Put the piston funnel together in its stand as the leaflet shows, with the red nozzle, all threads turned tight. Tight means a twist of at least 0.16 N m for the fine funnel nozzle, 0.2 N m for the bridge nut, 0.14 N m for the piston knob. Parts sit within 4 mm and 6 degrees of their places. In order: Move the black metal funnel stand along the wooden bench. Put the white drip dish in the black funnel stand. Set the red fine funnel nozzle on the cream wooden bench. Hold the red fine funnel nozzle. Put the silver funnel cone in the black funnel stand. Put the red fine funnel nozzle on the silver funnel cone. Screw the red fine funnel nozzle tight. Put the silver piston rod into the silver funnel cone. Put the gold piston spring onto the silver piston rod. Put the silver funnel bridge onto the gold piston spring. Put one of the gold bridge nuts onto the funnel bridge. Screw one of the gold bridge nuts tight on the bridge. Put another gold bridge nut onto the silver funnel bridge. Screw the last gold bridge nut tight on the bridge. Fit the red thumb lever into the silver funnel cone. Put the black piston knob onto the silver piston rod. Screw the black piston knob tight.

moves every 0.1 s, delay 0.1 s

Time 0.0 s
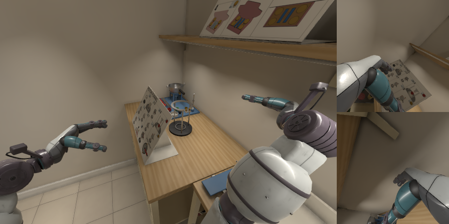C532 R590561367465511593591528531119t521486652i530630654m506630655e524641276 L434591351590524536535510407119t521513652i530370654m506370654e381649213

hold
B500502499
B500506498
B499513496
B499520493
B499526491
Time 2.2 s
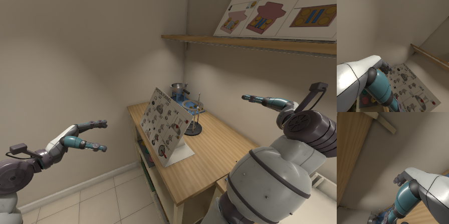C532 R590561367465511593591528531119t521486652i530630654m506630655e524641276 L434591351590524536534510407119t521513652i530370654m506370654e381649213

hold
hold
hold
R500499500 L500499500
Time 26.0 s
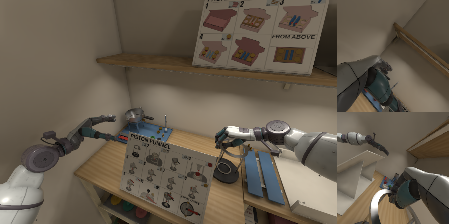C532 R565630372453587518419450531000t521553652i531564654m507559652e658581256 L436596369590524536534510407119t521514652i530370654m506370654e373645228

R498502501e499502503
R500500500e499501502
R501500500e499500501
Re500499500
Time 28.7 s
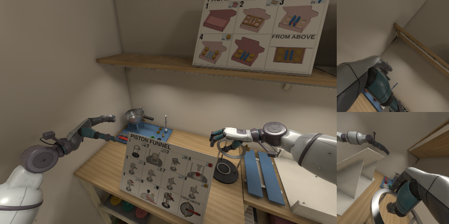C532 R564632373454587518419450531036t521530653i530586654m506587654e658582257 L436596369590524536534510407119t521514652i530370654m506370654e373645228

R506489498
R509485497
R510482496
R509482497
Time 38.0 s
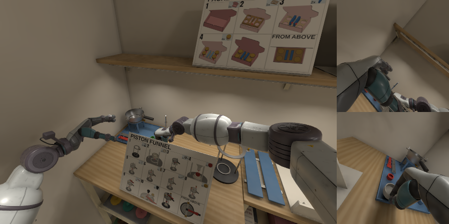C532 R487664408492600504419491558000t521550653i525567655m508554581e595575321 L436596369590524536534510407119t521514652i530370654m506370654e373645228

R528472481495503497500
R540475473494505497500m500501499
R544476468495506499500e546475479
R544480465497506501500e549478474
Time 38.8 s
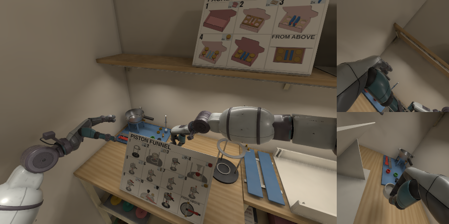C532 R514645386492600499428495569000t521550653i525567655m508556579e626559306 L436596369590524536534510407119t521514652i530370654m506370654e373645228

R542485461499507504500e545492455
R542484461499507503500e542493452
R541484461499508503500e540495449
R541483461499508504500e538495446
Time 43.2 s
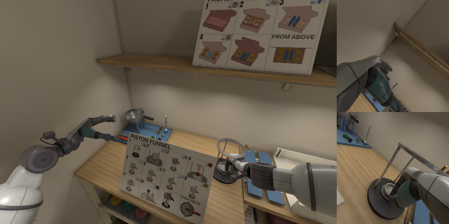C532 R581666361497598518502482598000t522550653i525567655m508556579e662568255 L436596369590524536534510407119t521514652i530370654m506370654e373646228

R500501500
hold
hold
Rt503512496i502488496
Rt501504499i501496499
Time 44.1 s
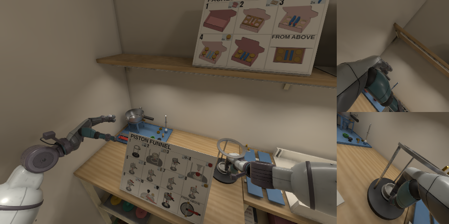C532 R581666361497599516502484599000t521549653i525569655m508556579e661568256 L436596369590524536534510407119t521514652i530370654m506370654e373645228

Rt500497500i499503500
Rt500493500i499506500m500499503
Ri499506500m500498505
Ri499503500m500499509
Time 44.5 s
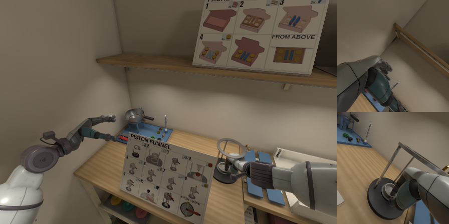C532 R581666361497599516502484599000t521544653i524573655m508555581e661568256 L436596369590524536534510407119t521514652i530370654m506370654e373645228

Rt500499500m500500508
Ri500499500
Rm500500503
Rm500500503
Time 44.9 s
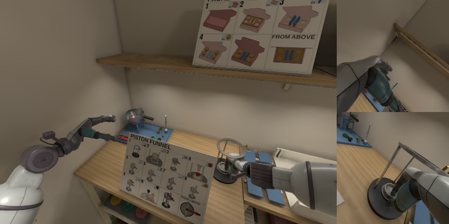C532 R581666361497599516502484599002t521542653i524575655m508554590e661568256 L436596369590524536534510407119t521514652i530370654m506370654e373645228

hold
Rt500498500i500502500m500500502
R499499499503500500500t500494500i499505500
R498496497507500500500t500491500i499509500m500500501
R498492494512500500500t500489500i498510500e504506486
R499489491515500501500t500491500i499509500
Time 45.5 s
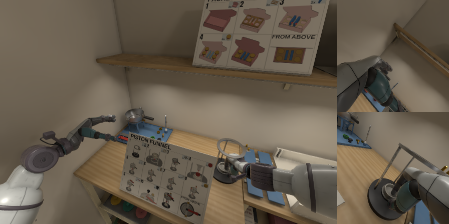C532 R580666360497598520502480598009t521537653i523579655m509554593e662569254 L436596369590524536534510407119t521513652i530370654m506370654e373645228

R500491482513500501500
R503495473508500501500
R506498467
R508499464
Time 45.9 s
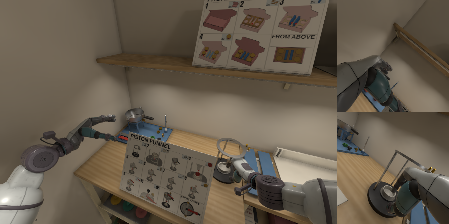C532 R581661355496593536503464593022t521528653i522588655m509554593e665571245 L436596369590524536534510407119t521514652i530370654m506370654e373645228

R510492464501499501500
R513482468
R518466480502498502500
R520455492502496504500
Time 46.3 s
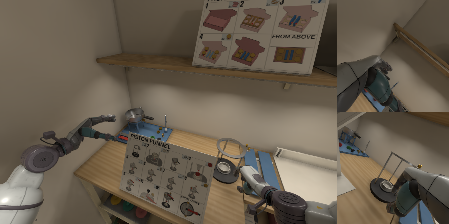C532 R585658341495592538502462592022t521528653i522588655m509554593e668567230 L436596369590524536534510407119t521514652i530370654m506370654e373645228

R522448500502496505500
R522447502502496504500
R521446503502496504500
R517446504503495505500
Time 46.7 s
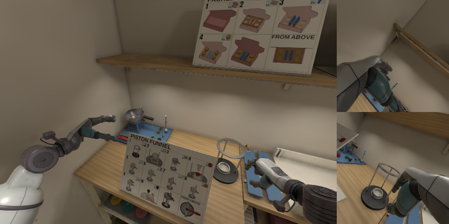C532 R593638339489591541500459591022t521528653i522588655m509554593e671557212 L436596369590524536534510407119t521514652i530370654m506370654e373646228

R507451510504493504500
R495459516505490503500
R480473524506486501500
R469485529507483500500
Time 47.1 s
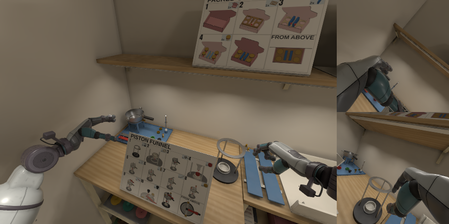C532 R596618343480588543493455589022t521528653i522588655m509554593e671552204 L436596369590524536534510407119t521514652i530370654m506370654e373646229

R460495532508482499500
R456498533508483499500e499510549
R454500532507483499500
R453498533508483498500
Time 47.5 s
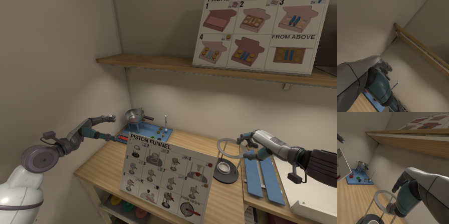C532 R581614354471584546472446580022t521528653i522588655m509554593e670556219 L436596369590524536534510407119t521514652i530370654m506370654e373645228

R453500533508483498500
R455500533508484499500
R455499534507483499500
R454500533507483499500
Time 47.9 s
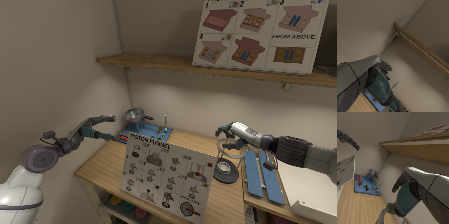C532 R561614368462580547453440564022t521528653i522588655m509554593e667559242 L436596369590524536534510407119t521514652i530370654m506370654e373645228

R454499533508483498500
R454502532507484498500
R454503532508483499500
R453508530508483498500
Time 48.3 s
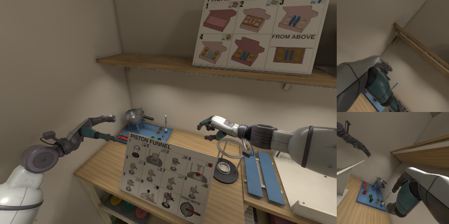C532 R542614381453576544438436544022t521528653i522588655m509554593e658560266 L436596369590524536534510407119t521514652i530370654m506370654e373645228

R453515527507485494500
R452517525507488490500
R452522521508489488500
R452527517508490487500
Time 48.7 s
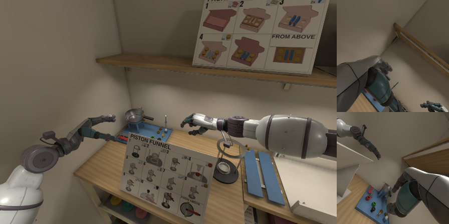C532 R522619393449576541426437523022t521528653i522588655m509554593e644560288 L436596369590524536534510407119t521514652i530370654m506370654e373645228

R453529516508490487500
R454529516508490487500
R454530516508490487500
R454531515507491486500
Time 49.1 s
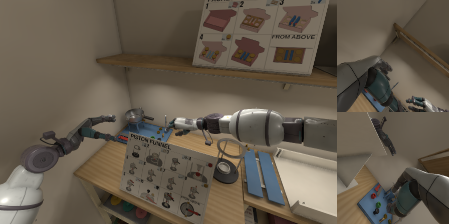C532 R503630400456579543413450504022t521528653i522588655m509554593e626559306 L436596369590524536534510407119t521514652i530370654m506370654e373645228

R454530515507491486500
R454529515508490486500
R454530514508490487500
R454531514508490487500
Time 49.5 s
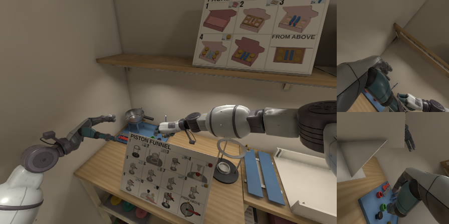C532 R485643407465582546406468487022t521528653i522588655m509554593e604557320 L436596369590524536534510407119t521514652i530370654m506370654e373645228

R455531515508491487500
R456528514507491487500
R465522511506493489500
R477514507504496493500
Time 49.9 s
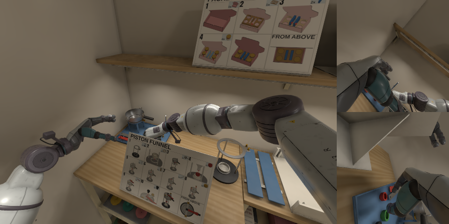C532 R467656413473582550405487471022t521528653i522588655m509554593e577558329 L436596369590524536534510407119t521514652i530370654m506370654e373645228

R490507503502498496500
hold
hold
hold
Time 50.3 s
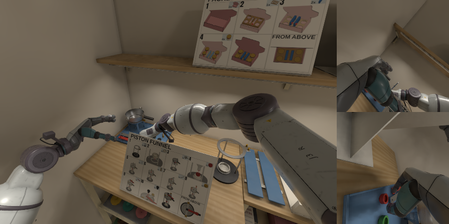C532 R461660415476582552406495466022t521528653i522588655m509554593e567558331 L436596369590524536534510407119t521514652i530370654m506370654e373645228

hold
hold
R500503500
R501506500
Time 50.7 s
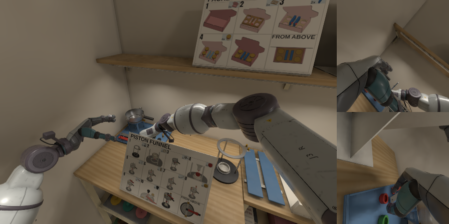C532 R461660415476582552406495466022t521528653i522588655m509554593e567558331 L436596369590524536534510407119t521514652i530370654m506370654e373645228

R501511499
R501513500
R501514500
R500513500
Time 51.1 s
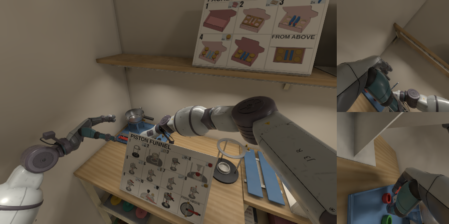C532 R461664415476582552406495466022t521528653i522588655m509554593e567561331 L436596369590524536534510407119t521514652i530370654m506370654e373645228

R500509500
R500506500
hold
hold
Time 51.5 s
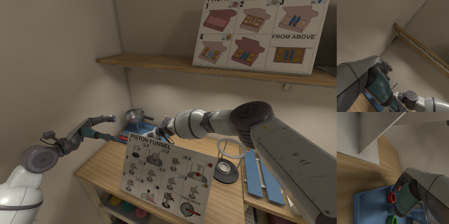C532 R461668415476582552406495466022t521528653i522588655m509554593e566565331 L436596369590524536534510407119t521514652i530370654m506370654e373645228

hold
Rt500503500i500498500
Rt500506500i500495500
hold
Rt500505500i500495500
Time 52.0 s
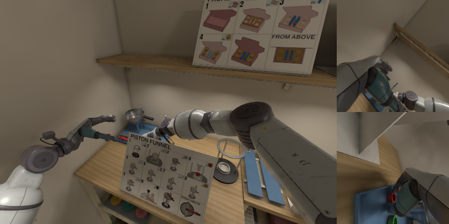C532 R461668415476582552406495466019t521530653i522586655m509554593e566565331 L436596369590524536534510407119t521514652i530370654m506370654e373645228

Rt500502499i500497499
Rt501508498i501491498m500500497
Rt501514496i502486496m500499496
Rt502516496i503484496
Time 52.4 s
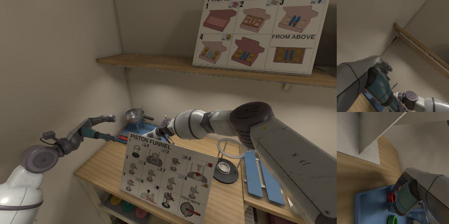C532 R461668415476582552406495466015t521533653i523583655m509554591e566565331 L436596369590524536534510407119t521514652i530370654m506370654e373645228

Rm500500496
Rm500500496
Rm500500496
Rm500500496
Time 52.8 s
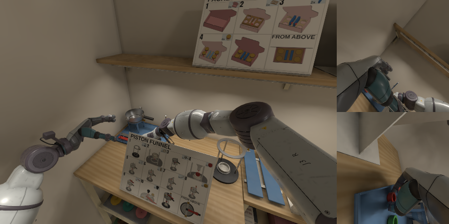C532 R461668415476582552406495466014t521534653i524583655m509554586e566565331 L436596369590524536534510407119t521514652i530370654m506370654e373645228

hold
Rm500500496
R500496500
R501491499m500501497
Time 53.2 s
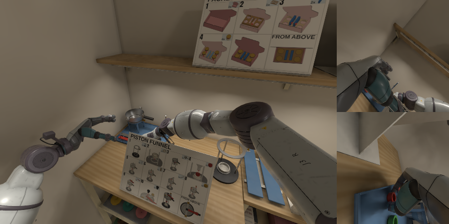C532 R461668415476582552406495466014t521534653i524583655m509554582e566565331 L436596369590524536534510407119t521514652i530370654m506370654e373645228

R505481498
R512476495500501500500
R527478487500503501500i501485496m500501499
R543485479499506501500
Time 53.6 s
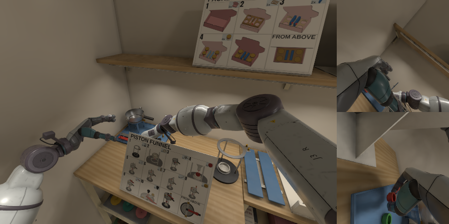C532 R464660413477582553406495467014t521534653i524583655m509555580e570558331 L436596369590524536534510407119t521514652i530370654m506370654e374645228

R552490476499507500500
R553488477499506500500
R552489476499506500500
R552490476498506500500
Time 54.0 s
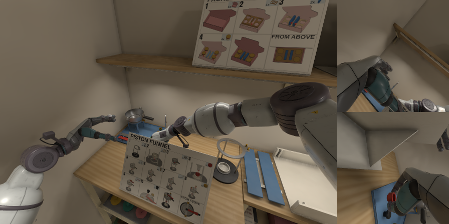C532 R485656404482582554403494476015t521534653i523582654m509556579e590548326 L436596369590524536534510407119t521514652i530370654m506370654e373645228

R551489476498506500500
R552489476499506500500
R552489476499507500500
R551490476498507500500
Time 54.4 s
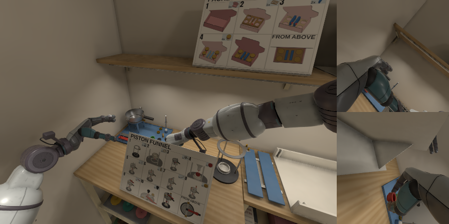C532 R506651394486582555401494485015t521534653i523582654m509556579e610540317 L436596369590524536534510407119t521514652i530370654m506370654e373645228

R549491475498506500500
R547494473499506500500
R544497471499505500500
R540500469
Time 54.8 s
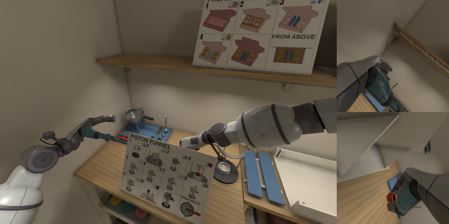C532 R526648383491583555400493494015t521534653i523582654m509556579e626533304 L436596369590524536534510407119t521514652i530370654m506370654e373645228

R535504467
R530507466500499500500
R527510466500498500500
R525512466500498499500
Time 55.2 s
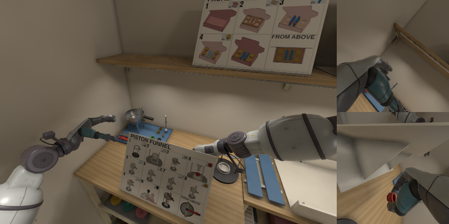C532 R540649369491583555400493495015t521534653i523582654m509556579e640533291 L436596369590524536534510407119t521513652i530370654m506370654e373645228

R523511466
R523511466500499500500
R523511466500498500500
R524512466500498500500
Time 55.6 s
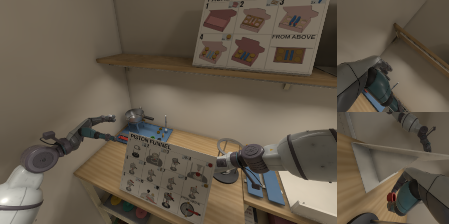C532 R550654355490583555400493493015t521534653i523582654m509556579e651537278 L436596369590524536534510407119t521514652i530370654m506370654e374645228

R523511466501498500500
R523512466
R523511466500498499500
R523511466
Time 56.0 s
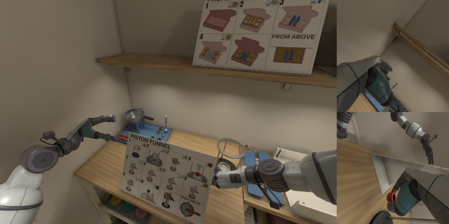C532 R559658341489582556401493491015t521534653i523582654m509556579e659542263 L436596369590524536534510407119t521514652i530370654m506370654e373645228

R522511466500498500500
R522511468e515512459
R518509474500499500500e511510466
R512506483500499499500e507506477
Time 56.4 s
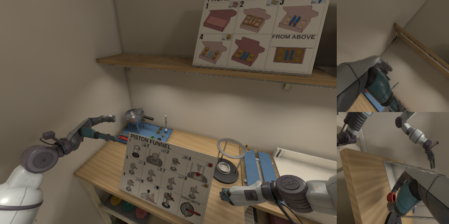C532 R569662328488582556401494488015t521534653i523582654m509556579e666545247 L436596369590524536534510407119t521513652i530370654m506370654e373645228

R506503492e502504490
Re501500497
hold
hold
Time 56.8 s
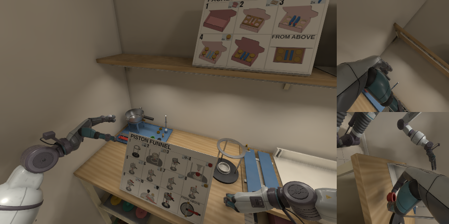C532 R571664325488582556401495487015t521534653i523582654m509556579e668548241 L436596369590524536534510407119t521514652i530370654m506370654e373646228

R500502500
R500505500
R500509500
R500512500
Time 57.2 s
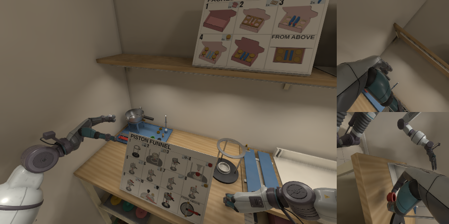C532 R571665325488582556401495487015t521534653i523582654m509556579e667548242 L436596369590524536534510407119t521514652i530370654m506370654e373646228

R500511500
R500508500
R500504500
R500502500
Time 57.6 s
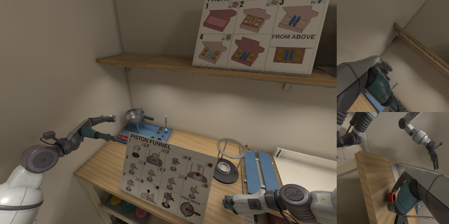C532 R571669325488582556401495487015t521534653i523582654m509556579e667551242 L436596369590524536534510407119t521514652i530370654m506370654e373645228

hold
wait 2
Rt501508498i501492498
Rt501500500i500499500
Rt500499500i500501500
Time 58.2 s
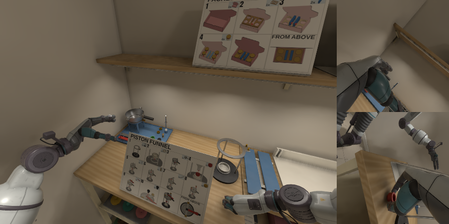C532 R571669325488582556401495487015t522533653i523583654m509556579e667552242 L436596369590524536534510407119t521513652i530370654m506370654e373645228

hold
Rt499500500i500501500
Rt500499500i500501500
Rt500495500i499505500m500500501
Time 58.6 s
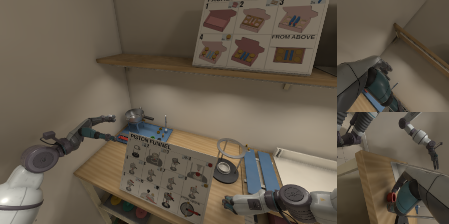C532 R571669325488582556401495487018t521532653i523585655m509556579e667552242 L436596369590524536534510407119t521514652i530370654m506370654e373645228

Rt500493500i499507500m500499506
Ri499505500m500498509
Rt500497500m500498509
Rm500500507
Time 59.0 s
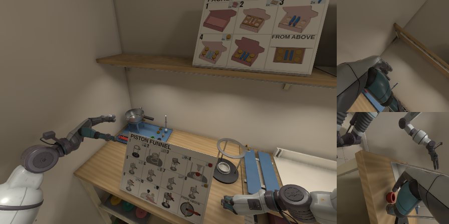C532 R571669325488582556401495487026t521525653i522591655m509554586e667552242 L436596369590524536534510407119t521514652i530370654m506370654e373645228

Rm500501505
Rm500500503
Rm500500502
R500500500501500500500
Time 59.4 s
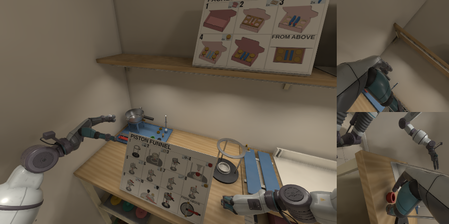C532 R571669325488582556401495487027t521525653i522591655m509554592e667552242 L436596369590524536534510407119t521514652i530370654m506370654e373645228

R500500499503501501500
R500500498505503501500
R500500497506504501500
R499499497507503501500
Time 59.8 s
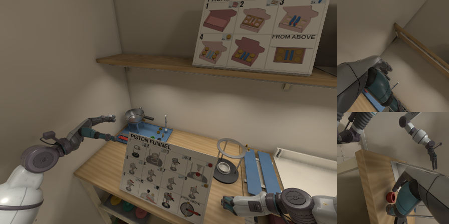C532 R571669325489579560401494490027t521525653i522591655m509554593e668555239 L436596369590524536534510407119t521514652i530370654m506370654e373645228

R499500497507503501500
R500500498507503500500
R500500499506502500500
R499500500504501500500
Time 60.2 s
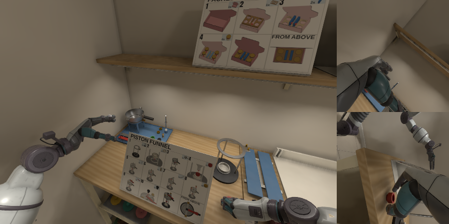C532 R571669324492573568400494494027t521525653i522591655m509554593e669561231 L436596369590524536534510407119t521514652i530370654m506370654e373645228

R500500499503501501500
R500499500504501500500
R500501498504501500500
R498499500504501500500
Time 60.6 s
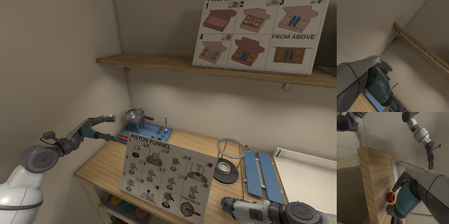C532 R571669324492570571400495495027t521525653i522591655m509554593e669565226 L436596369590524536534510407119t521514652i530370654m506370654e373645228

R499501499503502501500
R500500500504502500500
R500501499504501500500
R499500500504501500500
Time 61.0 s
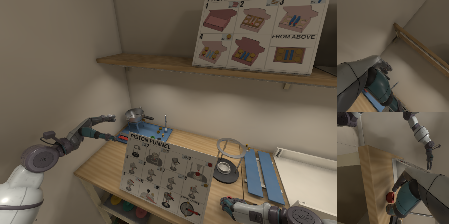C532 R571669324494566575400494497027t521525653i522591655m509554593e669570221 L436596369590524536534510407119t521513652i530370654m506370654e373645228

R499500500504501500500
R500500500504502500500
R499500499504502500500
R498500499504501500500
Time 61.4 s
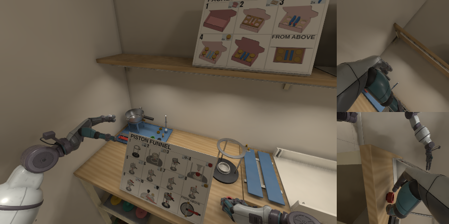C532 R571669324495562578400494499027t521525653i522591655m509554593e668575215 L436596369590524536534510407119t521514652i530370654m506370654e373645228

R498501500504501500500
R499501500503501500500
R499501500504502500500
R499500500505502500500
